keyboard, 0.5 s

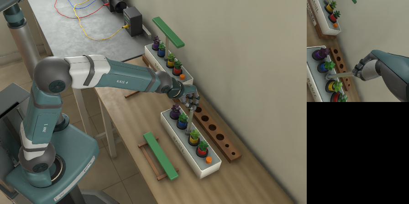R 149 907 748, 27 94 -19, 68 -4 73, 0, tips 11 47 122, 21 51 125, 4 53 126. Base. Camera 1154, 0 76 65, 100 0 0

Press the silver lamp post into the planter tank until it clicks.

> r5 w1
